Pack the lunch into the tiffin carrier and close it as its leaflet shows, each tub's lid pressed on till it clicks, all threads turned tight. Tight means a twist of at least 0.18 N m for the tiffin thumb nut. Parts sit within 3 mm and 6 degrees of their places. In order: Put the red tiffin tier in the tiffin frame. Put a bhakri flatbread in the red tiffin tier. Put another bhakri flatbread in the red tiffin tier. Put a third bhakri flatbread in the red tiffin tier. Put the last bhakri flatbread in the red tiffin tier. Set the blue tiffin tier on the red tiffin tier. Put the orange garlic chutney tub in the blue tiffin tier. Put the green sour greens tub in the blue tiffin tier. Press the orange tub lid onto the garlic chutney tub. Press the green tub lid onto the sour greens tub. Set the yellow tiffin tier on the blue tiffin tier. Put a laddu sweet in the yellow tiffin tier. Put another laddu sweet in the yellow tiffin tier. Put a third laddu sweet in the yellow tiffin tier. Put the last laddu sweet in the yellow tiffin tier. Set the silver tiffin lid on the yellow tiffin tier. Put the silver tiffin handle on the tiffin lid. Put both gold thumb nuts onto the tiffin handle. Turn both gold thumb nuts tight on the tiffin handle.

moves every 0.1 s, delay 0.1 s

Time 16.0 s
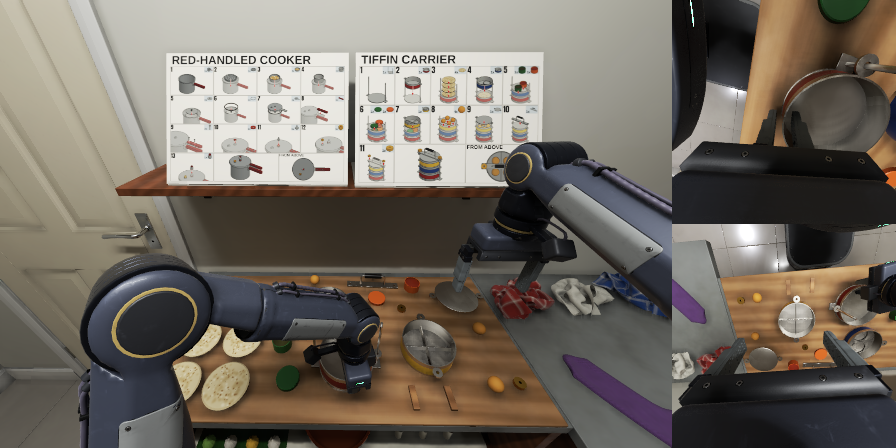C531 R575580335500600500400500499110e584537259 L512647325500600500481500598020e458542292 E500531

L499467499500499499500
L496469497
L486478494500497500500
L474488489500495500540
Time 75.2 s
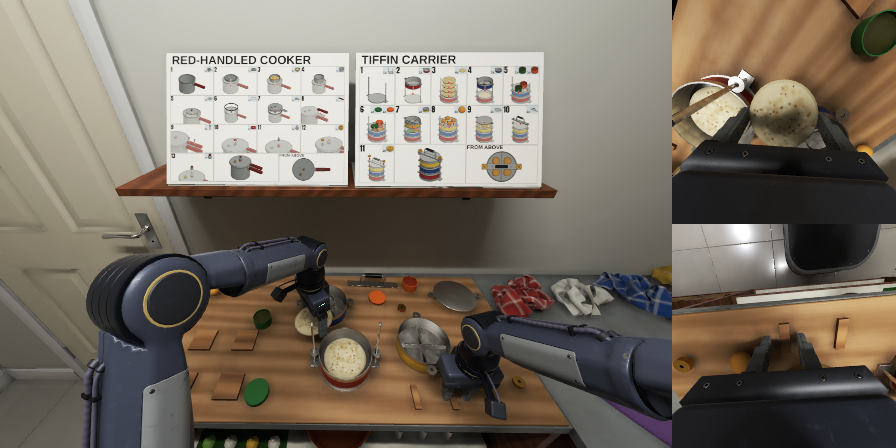C531 R572651320500600500400500500036e587539264 L493638360499600500444499583095e455547300 E500531

L534499465500491499500
L527498462500491500500
L519498466500492500500
L512499475500493500500
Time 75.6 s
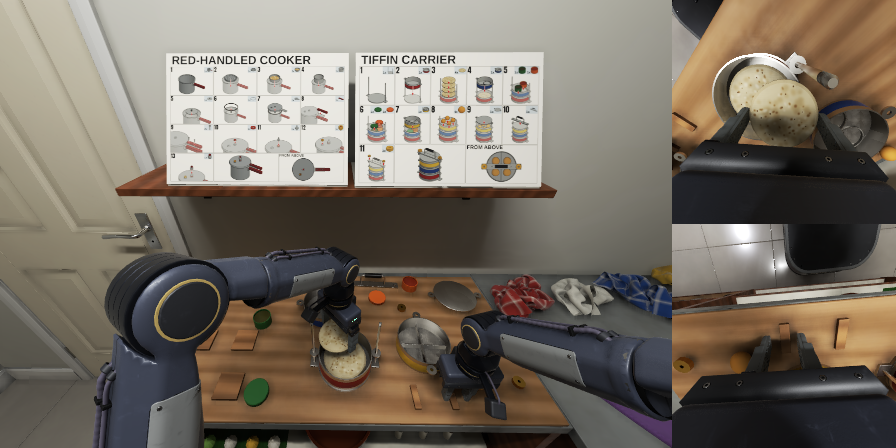C531 R572651320499600500400499500036e586539265 L507638346499600500433499574095e461544294 E500531

L504499487
hold
hold
hold
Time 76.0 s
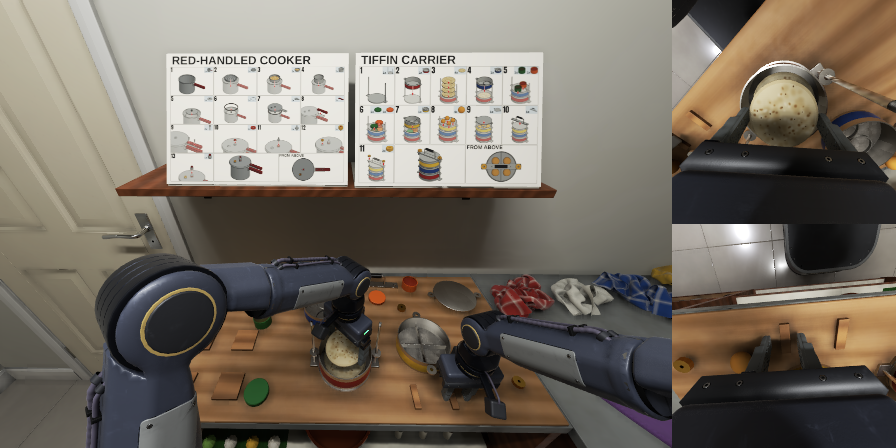C531 R572651321499600500400499500036e586539265 L509638342499600500430499571095e461543292 E500531

L499504499500500499500
L499508498
L499511498
L499511499
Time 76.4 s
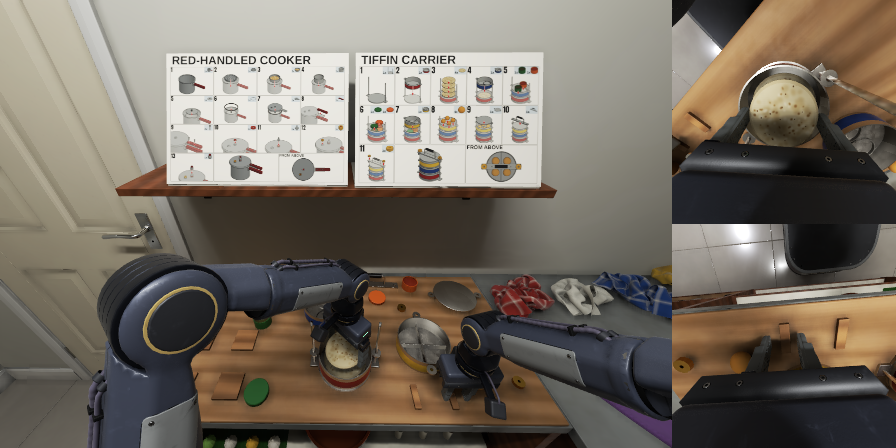C531 R572651321499600500400499500036e586539265 L509641342500600500430500571095e461543293 E500531

L499511499
L499510499
L499506499
hold
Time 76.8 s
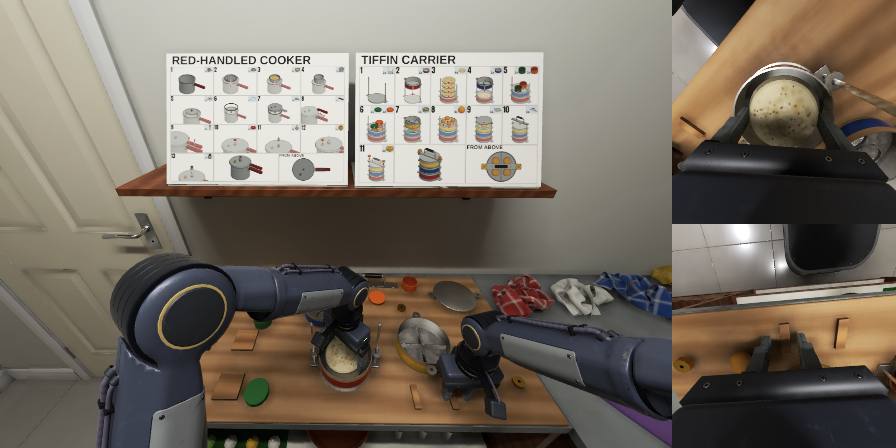C531 R572651321499600500400499500036e586539265 L509645342500600500430500571095e462544295 E500531

hold
hold
L500499499500500500509
hold
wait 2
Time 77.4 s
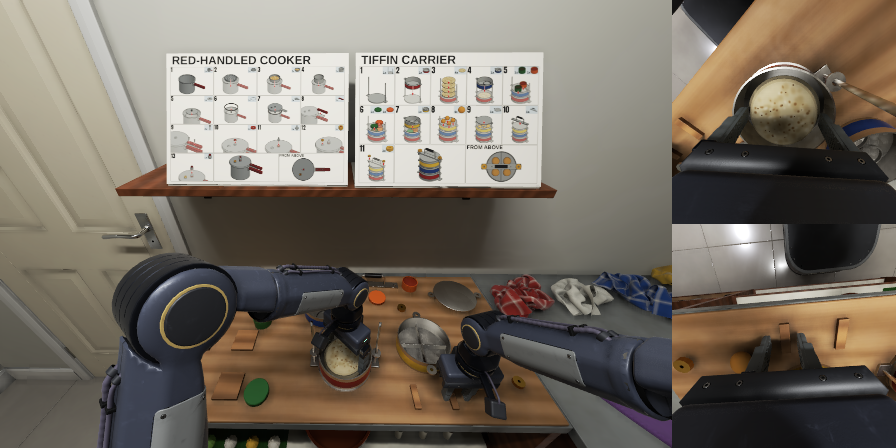C531 R572651321499600500400499500036e586539265 L509645342500600500430500571104e462545295 E500531

L499499500500500500495
L499498500
hold
hold
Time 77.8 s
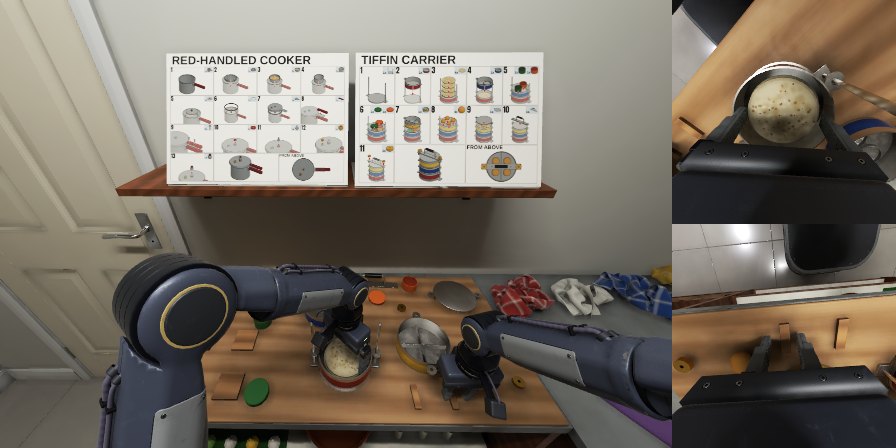C531 R572651321499600500400499500036e586539265 L509645342500600500430500571099e462545295 E500531

hold
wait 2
R499487502501500500530 L499488499
R499475508 L499477499
R499471521502500500500 L499471499500503500500
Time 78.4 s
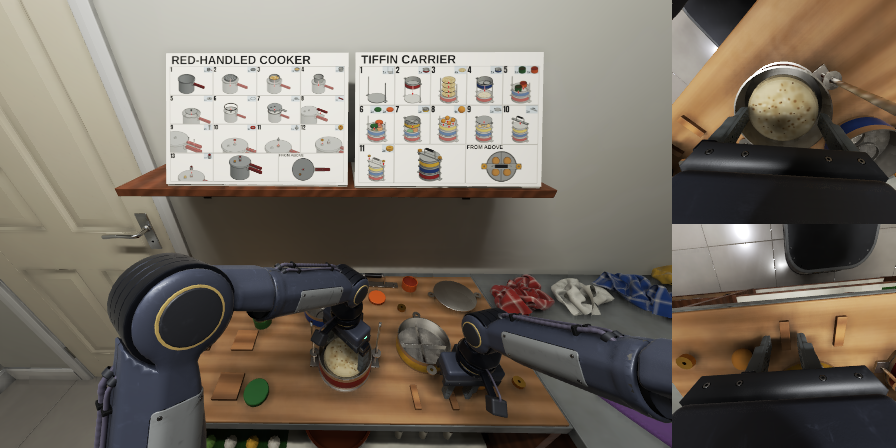C531 R572646322499600501400499500038e586538262 L509640342500600500430500571099e461543293 E500531

R499474535503500499500 L498474502500506500500
R499482547503500500500 L494485511500511500500
R498490554503500500500 L489496518500515500460
R498497558503500500500 L487503522500517500460
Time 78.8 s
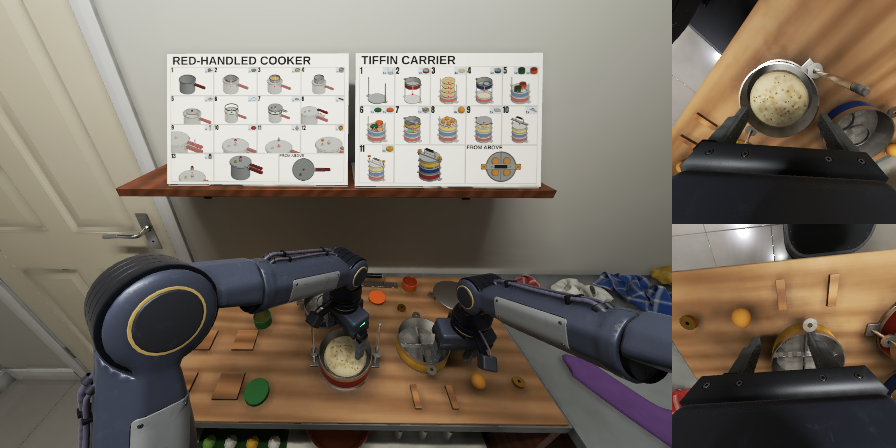C531 R572638341499600505400499500066e587541272 L507634346500600500441500581099e458543293 E500531

R497500558503499499500e505518545 L486504523500518500460
R497503555504499499500 L486505522500518500500
R497504556504500500500 L487506522500518500460
R497505558504500500500 L487507523501518499460
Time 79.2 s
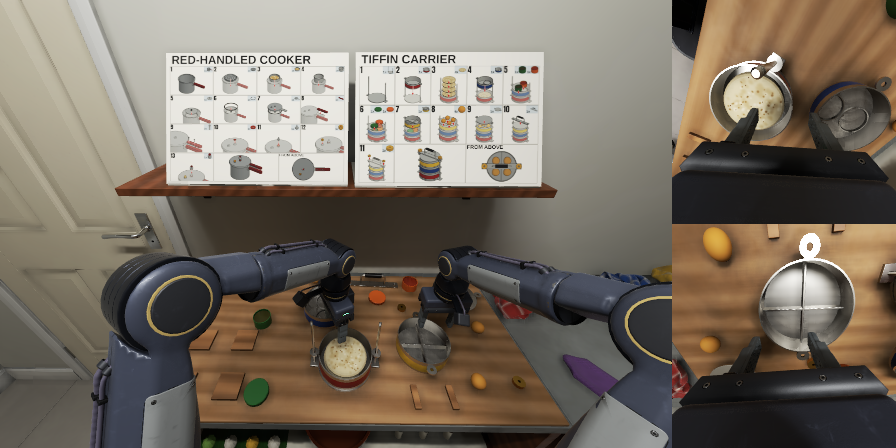C531 R570639365500600509400500499066e587549290 L501636356500600499464500593059e456547299 E500531

R498505556504500500500 L487507522501518500465
R498505556504500500500 L487506521500517500500
R498504557 L489505518500515500500
R498504556503500499500 L492504513500511500500
